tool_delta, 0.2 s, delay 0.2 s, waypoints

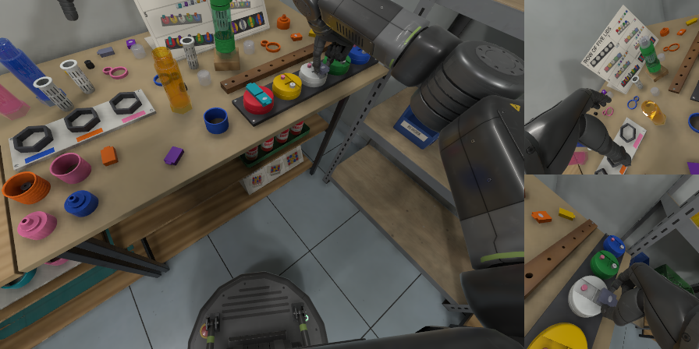R 179 364 565, 0 100 0, 81 0 58, 13, tips 15 27 124, 15 65 125, 7 45 63, -10 43 56, -22 41 51. L -280 154 416, 0 100 0, 10 0 -99, 96, tips 15 12 123, 21 -106 124, 4 -106 125, -13 -107 122, -28 -104 102. Base. Camera 1232, 2 86 50, 100 -2 0

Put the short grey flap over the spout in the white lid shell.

R500501509500500499487t501514496i502486496m500499501r500500500l500500500 L501500500500500500500 B500500500
